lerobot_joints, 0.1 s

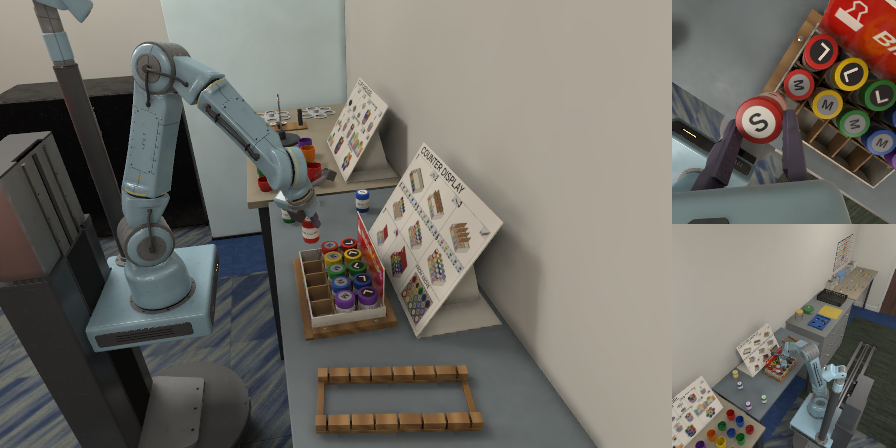R joints -23 15 -48 123 34 56 62, 470 -60 144, 30 30 -91, 72 -70 1, 42. Torso joints 411. Base. Camera 388 -971 694, 12 84 -52, 98 -17 -4
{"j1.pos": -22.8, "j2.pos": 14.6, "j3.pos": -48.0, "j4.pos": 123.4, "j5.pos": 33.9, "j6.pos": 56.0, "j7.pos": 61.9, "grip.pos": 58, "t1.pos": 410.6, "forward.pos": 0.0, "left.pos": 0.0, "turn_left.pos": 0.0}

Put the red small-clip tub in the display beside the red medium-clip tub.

{"j1.pos": -20.3, "j2.pos": 15.3, "j3.pos": -47.8, "j4.pos": 123.6, "j5.pos": 34.2, "j6.pos": 56.7, "j7.pos": 58.9, "grip.pos": 44, "t1.pos": 410.5, "forward.pos": 0.0, "left.pos": 0.0, "turn_left.pos": 0.0}
